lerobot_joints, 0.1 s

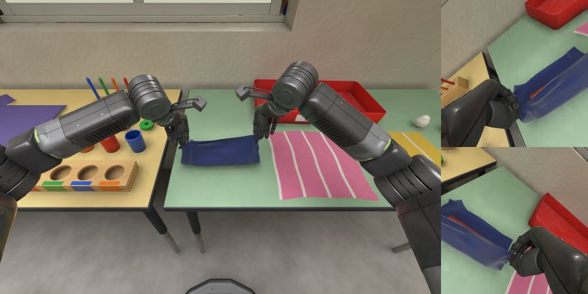R joints 76 31 -55 99 53 -96 52, 549 -120 118, -18 6 -98, 98 4 -18, 0, tips 15 45 122, 21 56 125, 4 55 124, -13 52 122, -27 54 109. L joints 84 37 -72 102 60 -85 61, 541 118 96, -17 -7 -98, -98 3 17, 0, tips 15 -44 123, 21 -57 125, 4 -55 125, -13 -51 122, -27 -54 109. Torso joints 207. Base. Head 0 40. Camera 142 0 512, 68 0 -74, 0 -100 0
{"right_j1.pos": 75.7, "right_j2.pos": 30.8, "right_j3.pos": -55.0, "right_j4.pos": 99.1, "right_j5.pos": 53.1, "right_j6.pos": -96.4, "right_j7.pos": 52.4, "right_grip.pos": 0, "right_thumb_x.pos": 15.0, "right_thumb_y.pos": 44.7, "right_thumb_z.pos": 121.8, "right_index_x.pos": 20.9, "right_index_y.pos": 56.2, "right_index_z.pos": 124.8, "right_middle_x.pos": 4.0, "right_middle_y.pos": 54.8, "right_middle_z.pos": 124.1, "right_ring_x.pos": -12.5, "right_ring_y.pos": 52.2, "right_ring_z.pos": 121.7, "right_little_x.pos": -27.1, "right_little_y.pos": 54.2, "right_little_z.pos": 109.1, "left_j1.pos": 84.2, "left_j2.pos": 36.6, "left_j3.pos": -71.9, "left_j4.pos": 101.5, "left_j5.pos": 59.7, "left_j6.pos": -85.1, "left_j7.pos": 60.8, "left_grip.pos": 0, "left_thumb_x.pos": 15.3, "left_thumb_y.pos": -43.6, "left_thumb_z.pos": 122.8, "left_index_x.pos": 20.8, "left_index_y.pos": -56.6, "left_index_z.pos": 125.2, "left_middle_x.pos": 4.1, "left_middle_y.pos": -54.8, "left_middle_z.pos": 124.6, "left_ring_x.pos": -12.7, "left_ring_y.pos": -51.1, "left_ring_z.pos": 121.7, "left_little_x.pos": -27.3, "left_little_y.pos": -53.6, "left_little_z.pos": 108.8, "t1.pos": 206.8, "forward.pos": 0.0, "left.pos": 0.0, "turn_left.pos": 0.0, "pan.pos": 0.0, "tilt.pos": 40.0}

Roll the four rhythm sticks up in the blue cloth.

{"right_j1.pos": 75.9, "right_j2.pos": 30.6, "right_j3.pos": -55.1, "right_j4.pos": 98.3, "right_j5.pos": 53.0, "right_j6.pos": -96.1, "right_j7.pos": 52.0, "right_grip.pos": 0, "right_thumb_x.pos": 16.0, "right_thumb_y.pos": 50.0, "right_thumb_z.pos": 119.8, "right_index_x.pos": 20.2, "right_index_y.pos": 51.3, "right_index_z.pos": 123.4, "right_middle_x.pos": 4.0, "right_middle_y.pos": 54.4, "right_middle_z.pos": 124.0, "right_ring_x.pos": -12.5, "right_ring_y.pos": 53.0, "right_ring_z.pos": 121.7, "right_little_x.pos": -27.0, "right_little_y.pos": 54.2, "right_little_z.pos": 109.1, "left_j1.pos": 84.3, "left_j2.pos": 36.3, "left_j3.pos": -71.8, "left_j4.pos": 100.9, "left_j5.pos": 60.0, "left_j6.pos": -85.2, "left_j7.pos": 60.5, "left_grip.pos": 0, "left_thumb_x.pos": 15.9, "left_thumb_y.pos": -51.2, "left_thumb_z.pos": 119.8, "left_index_x.pos": 20.3, "left_index_y.pos": -49.5, "left_index_z.pos": 122.5, "left_middle_x.pos": 4.2, "left_middle_y.pos": -53.7, "left_middle_z.pos": 124.1, "left_ring_x.pos": -12.7, "left_ring_y.pos": -51.7, "left_ring_z.pos": 121.7, "left_little_x.pos": -27.2, "left_little_y.pos": -54.2, "left_little_z.pos": 108.8, "t1.pos": 206.8, "forward.pos": 0.0, "left.pos": 0.0, "turn_left.pos": 0.0, "pan.pos": 0.1, "tilt.pos": 40.0}
